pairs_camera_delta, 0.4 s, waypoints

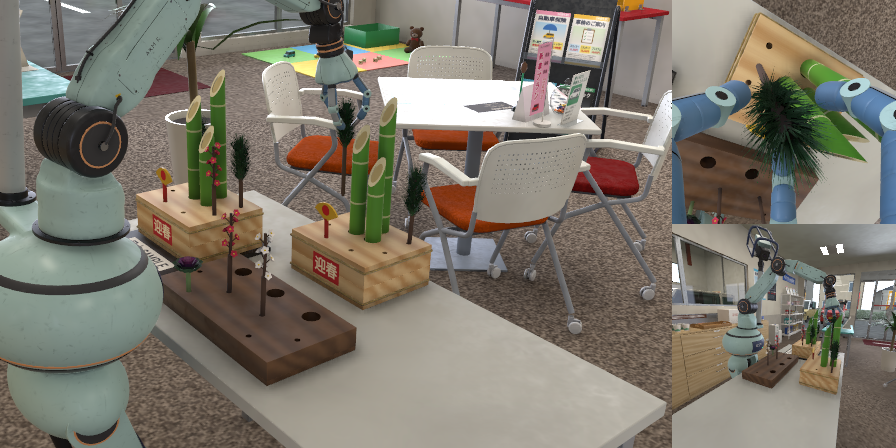R 23 -239 1880, 22 87 44, 63 22 -74, 51, tips 0 -34 146, 28 16 146, -30 17 146. Base. Camera 862, 4 -92 -39

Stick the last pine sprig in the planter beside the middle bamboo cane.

position x=+28 y=+35 z=+20 rotation rx=+0.0 ry=+15.6 rz=+6.2 grip=-15 thumb thumb_x=+0 thumb_y=+15 thumb_z=-5 index index_x=-17 index_y=-11 index_z=-6 middle middle_x=+18 middle_y=-12 middle_z=-8
